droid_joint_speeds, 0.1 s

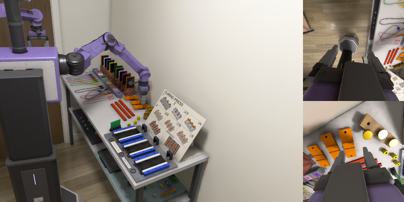R joints 112 39 -51 79 67 -54 10, 269 -700 67, -1 0 -100, -100 2 1, 58. L joints 142 -13 37 68 12 -90 67, 516 -45 374, 0 0 -100, 0 -100 0, 94. Torso joints 830. Base. Camera -1219 -196 923, 82 -32 -48, -32 -94 9

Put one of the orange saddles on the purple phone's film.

[-0.15, 0.04, 0.15, -0.09, -0.01, 0.12, 0.01, 0.38, 0.00, 0.01, 0.00, 0.01, 0.00, 0.01, -0.01, 0.00, 0.000, 0.000, 0.000, 0.00]
